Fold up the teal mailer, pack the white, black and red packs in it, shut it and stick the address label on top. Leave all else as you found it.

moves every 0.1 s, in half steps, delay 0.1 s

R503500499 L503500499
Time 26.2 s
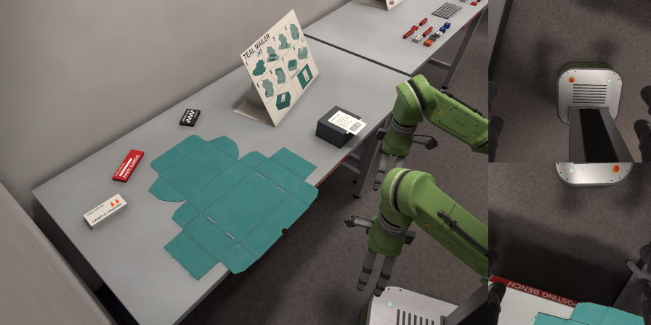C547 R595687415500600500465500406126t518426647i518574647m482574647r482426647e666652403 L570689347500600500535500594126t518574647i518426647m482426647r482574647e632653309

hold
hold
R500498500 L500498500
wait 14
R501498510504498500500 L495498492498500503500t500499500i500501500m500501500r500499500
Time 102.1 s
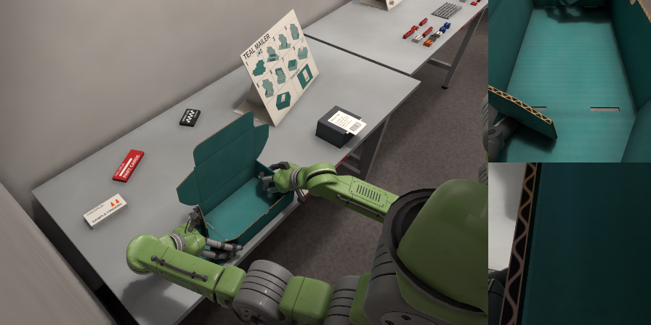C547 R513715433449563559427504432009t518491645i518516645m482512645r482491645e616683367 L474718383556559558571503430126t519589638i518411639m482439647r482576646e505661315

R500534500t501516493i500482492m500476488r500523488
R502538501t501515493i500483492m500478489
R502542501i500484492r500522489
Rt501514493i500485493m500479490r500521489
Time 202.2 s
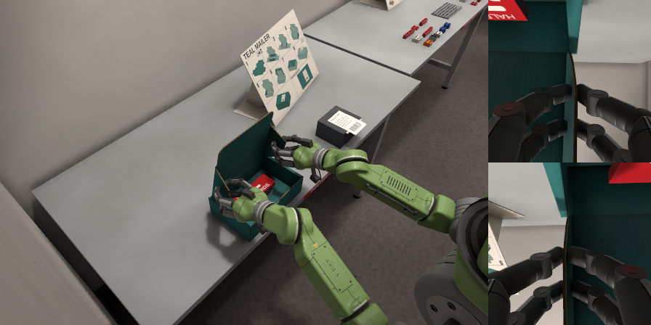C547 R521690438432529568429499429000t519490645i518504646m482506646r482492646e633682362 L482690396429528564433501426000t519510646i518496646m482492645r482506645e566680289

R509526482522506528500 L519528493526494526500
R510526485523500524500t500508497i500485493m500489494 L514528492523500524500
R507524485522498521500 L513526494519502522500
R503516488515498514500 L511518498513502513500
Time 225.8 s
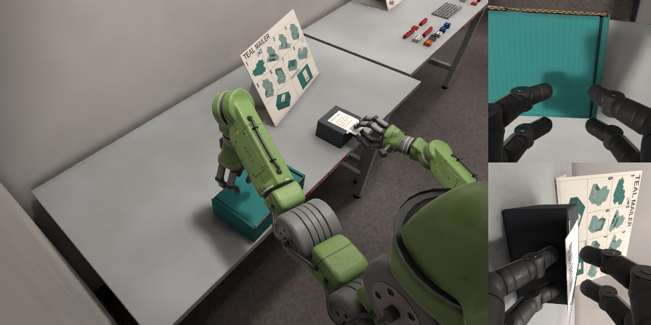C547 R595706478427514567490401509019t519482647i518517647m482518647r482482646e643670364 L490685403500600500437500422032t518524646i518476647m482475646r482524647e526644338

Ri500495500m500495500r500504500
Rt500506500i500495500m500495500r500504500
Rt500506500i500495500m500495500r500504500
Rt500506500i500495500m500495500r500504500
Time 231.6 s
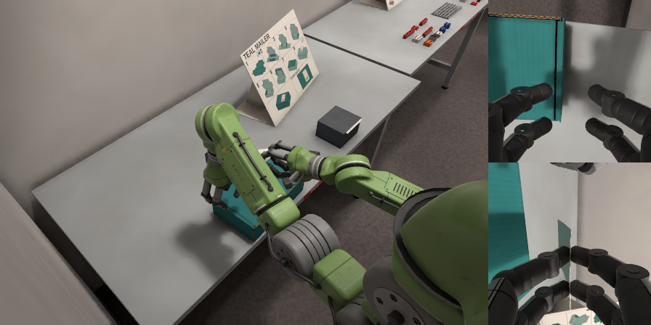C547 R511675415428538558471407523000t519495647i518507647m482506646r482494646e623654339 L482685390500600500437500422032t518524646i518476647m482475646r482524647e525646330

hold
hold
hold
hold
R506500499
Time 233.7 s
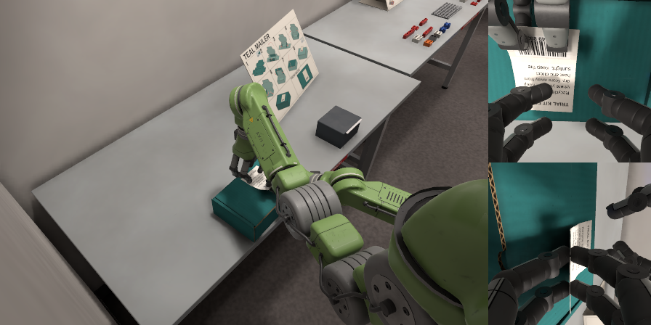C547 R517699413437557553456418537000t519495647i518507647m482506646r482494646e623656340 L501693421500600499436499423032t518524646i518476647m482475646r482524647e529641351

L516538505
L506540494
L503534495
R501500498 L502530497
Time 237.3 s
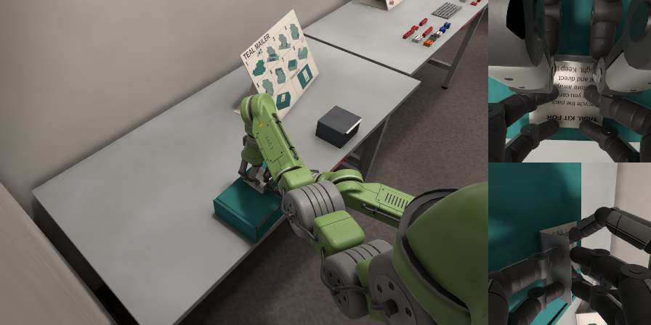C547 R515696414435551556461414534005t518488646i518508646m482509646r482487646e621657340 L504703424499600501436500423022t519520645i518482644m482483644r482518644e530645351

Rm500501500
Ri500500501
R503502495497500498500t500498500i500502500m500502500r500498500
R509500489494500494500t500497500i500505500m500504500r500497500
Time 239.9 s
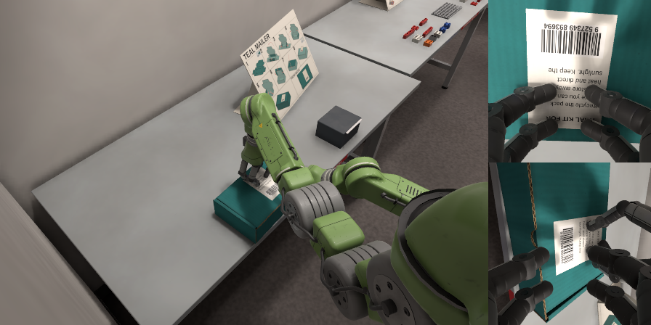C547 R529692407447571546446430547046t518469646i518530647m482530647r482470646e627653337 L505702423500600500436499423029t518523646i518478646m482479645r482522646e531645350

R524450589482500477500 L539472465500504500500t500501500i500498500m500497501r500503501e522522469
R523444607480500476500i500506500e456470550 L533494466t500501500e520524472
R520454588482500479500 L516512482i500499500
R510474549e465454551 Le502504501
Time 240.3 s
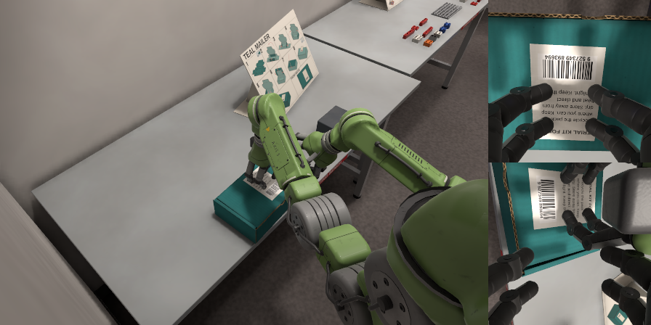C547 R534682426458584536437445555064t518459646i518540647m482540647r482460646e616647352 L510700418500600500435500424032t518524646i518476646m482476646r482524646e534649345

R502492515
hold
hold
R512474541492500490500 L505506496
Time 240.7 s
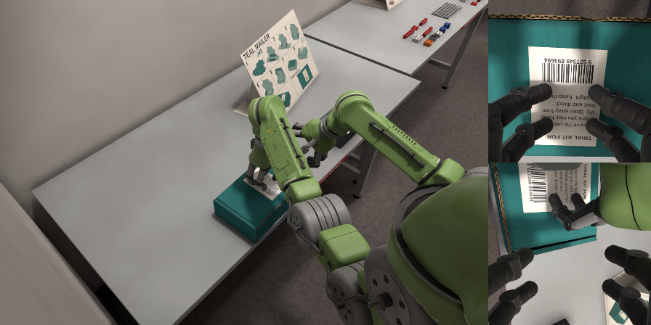C547 R534682428460585534436447556066t518459646i518541647m482540647r482459646e615643354 L510701418500600500435499424032t518524646i518476646m482476646r482524646e534649345

R521454587484500480500 L505516496
R519454583485500483500 L503518499
R510482537
L503492495501500498500
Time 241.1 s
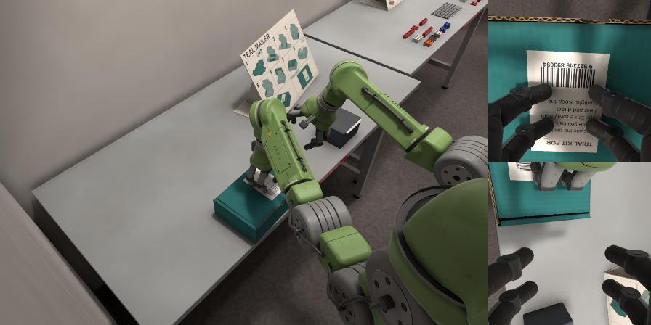C547 R537675441469591526431460560066t518459646i518541647m482540647r482459646e607632368 L510703418499600500435499424032t518524646i518476646m482477646r482525646e534650345

L506474490m500498501
L516468482
L533480471
L532502473
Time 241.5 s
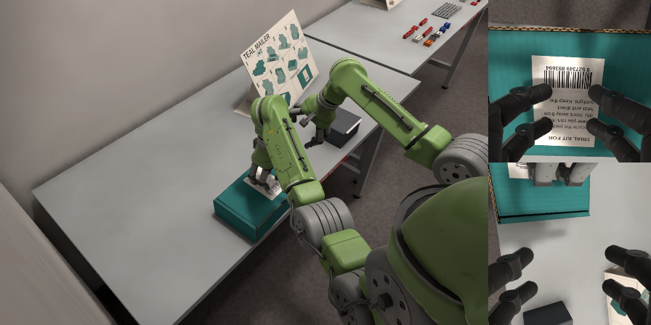C547 R537675441469591527431459560066t518459646i518541647m482540647r482459646e607632367 L514698415500600501435501424032t518524646i518476646m482476647r482525647e536650341

L517516485
L508524495
L503524499
L501514498
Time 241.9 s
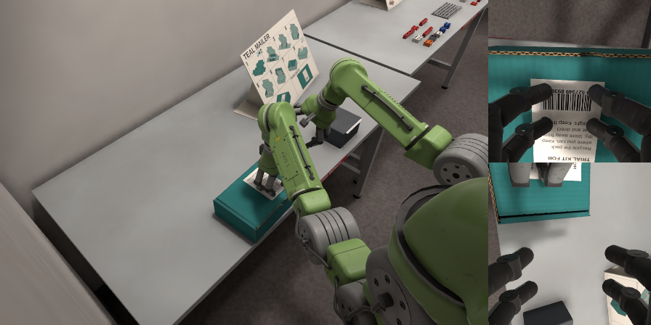C547 R537675441469591527431459560066t518459646i518541647m482540647r482459646e607632367 L516703413500600500435500424032t518524646i518476646m482476647r482525646e537652339

L501504498
hold
hold
hold
hold
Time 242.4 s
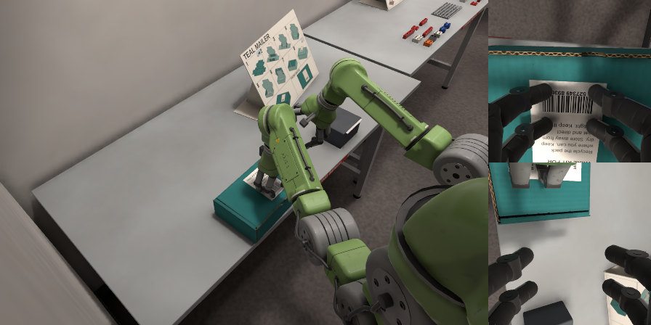C547 R537675441469591527431459560066t518459646i518541647m482540647r482459646e607632367 L516703413500600501435500424032t518524646i518476646m482476646r482525646e537653339

hold
R504498498
R505498496
Lr500499501
R501498498
hold
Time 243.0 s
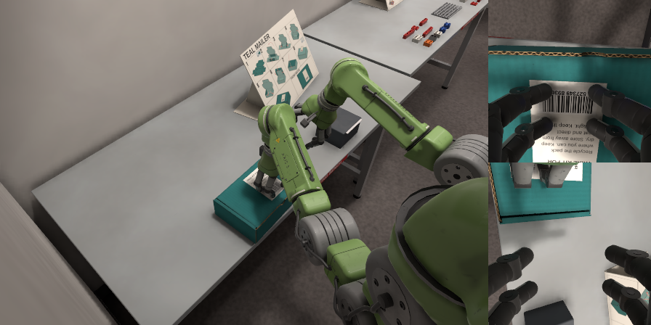C547 R538675440469591527431459560066t518459646i518541647m482540647r482459646e608632367 L516703413500600501435500424032t518524646i518476646m482476646r482525646e537653339

Lt500502500i500498500m500498500r500501500
L502480497t500507500i500493500m500491500r500508500
L502446497t500512500i500487500m500484500r500515500
L495420492t500516500i500484500m500482500r500518500
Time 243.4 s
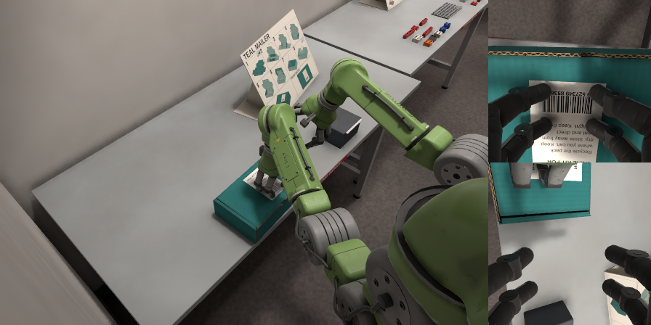C547 R537675441469591527431459560066t518459646i518541647m482540647r482459646e608632367 L516700413500600500435500424041t518529646i518472646m482471647r482528647e537650340

L488420481t500517500i500483500m500484500r500517500
L471434460
L448448436i500493500
L434456418
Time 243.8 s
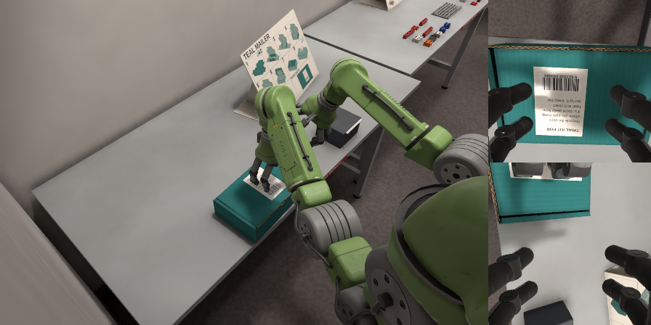C547 R538675441469591527431459560066t518459646i518541647m482540647r482459646e608632367 L511685408500600501435501424077t518547647i518454646m482454647r482546647e535644335

L428460412
L426462411
L428462412497500501500
L449472435
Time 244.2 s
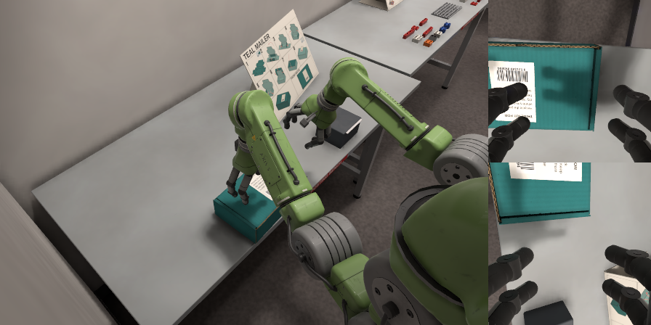C547 R537674440469591527431459560066t518459646i518541647m482540647r482459646e608632367 L496677390500600501435501424079t518548647i518453646m482453647r482547647e532640325

L478488467
hold
hold
hold
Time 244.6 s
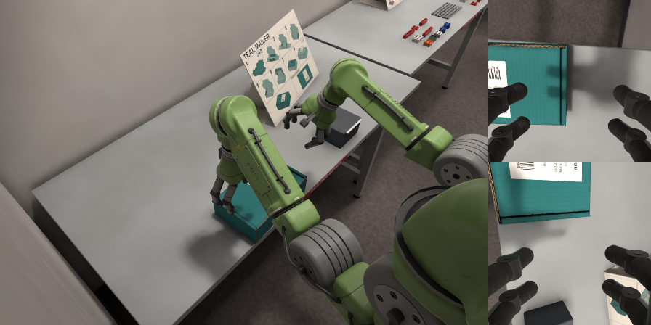C547 R537674440469591527431459560066t518459646i518541647m482540647r482459646e608632367 L492675384500600501435500424079t518548647i518453646m482453647r482548647e531639323

hold
hold
hold
hold
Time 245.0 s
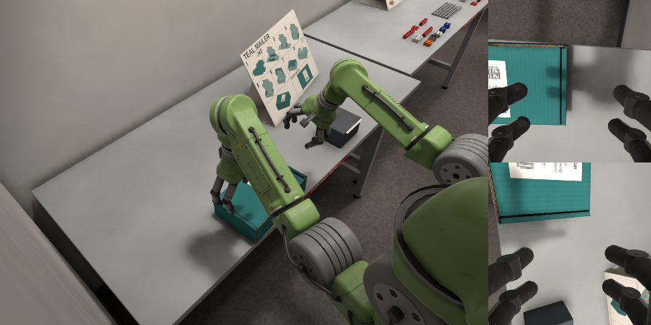C547 R537675440469591527431459560066t518459646i518541647m482540647r482459646e608632367 L492675384500600500435500424079t518548647i518453646m482453647r482548647e531639323

L503498499
hold
hold
hold
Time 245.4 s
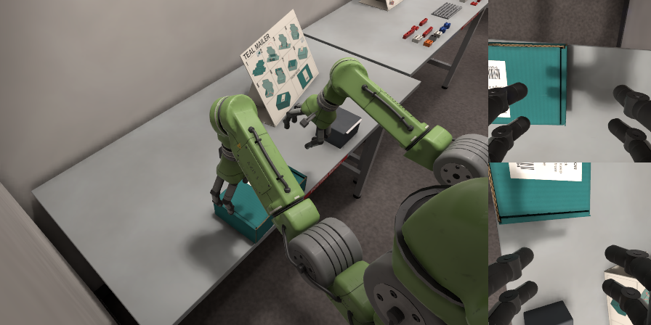C547 R537675440469591527431459560066t518459646i518541647m482540647r482459646e608632367 L492675384500600500435500424079t518548647i518453646m482453647r482548647e531639323

hold
hold
hold
hold
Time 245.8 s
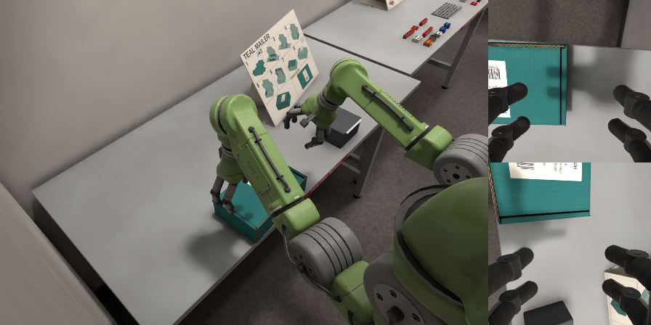C547 R537675440469591527431459560066t518459646i518541647m482540647r482459646e608632367 L492675384500600500435500424079t518548647i518453646m482453647r482548647e531639323

done
